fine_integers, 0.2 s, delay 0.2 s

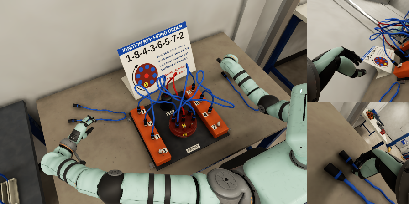R 602 -328 11, 3 -1 -100, -3 -100 0, 6, tips 13 33 102, 19 53 104, 6 52 103. L 524 513 240, 49 -57 -66, -40 52 -75, 22, tips 13 -22 105, 20 -57 105, 5 -57 105. Base. Camera 4 460 1052, 52 -22 -83, -43 -90 -3
60239,-32832,1073,31361,-482,407,648,1331,3321,10192,1933,5268,10412,555,5188,10323,52371,51278,24031,-8652,24650,-11024,2215,1297,-2227,10489,1978,-5697,10544,536,-5708,10541,0,0,0

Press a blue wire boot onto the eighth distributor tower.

60226,-32767,963,31376,-480,387,0,1333,3562,10194,1936,4954,10417,556,4971,10334,52390,51294,24010,-8654,24653,-11014,2218,1312,-2221,10493,2001,-5667,10586,532,-5719,10517,0,6,1
